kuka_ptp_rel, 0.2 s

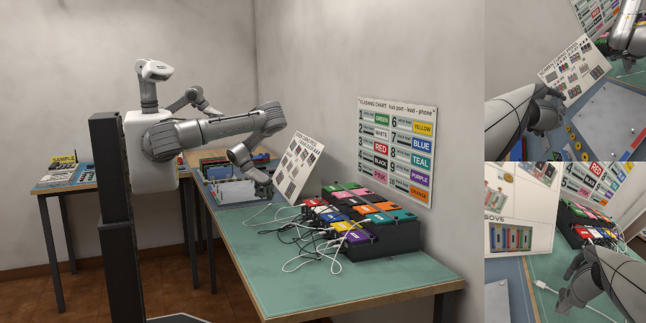R joints 98 14 -101 96 -109 90 -23, 502 56 48, 9 11 -99, 65 -76 -2, 7, tips 17 34 122, 19 67 124, 7 47 80, -11 43 71. L joints -21 79 49 125 -88 83 -170, 378 428 283, 0 0 -100, -97 23 0, 0, tips 27 -86 102, 31 -119 131, 6 -43 70, -10 -41 63. Torso joints 709. Base. Camera 36 -1549 633, 22 95 -24, 97 -24 -5

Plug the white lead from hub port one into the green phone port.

R: PTP_REL {A1 -1.01, A2 -1.51, A3 -0.39, A4 -3.03, A5 -0.19, A6 -0.26, A7 -0.46}
R: GRIP(6.7)
L: PTP_REL {A1 0.00, A2 -0.02, A3 -0.03, A4 -0.07, A5 0.00, A6 -0.02, A7 -0.08}
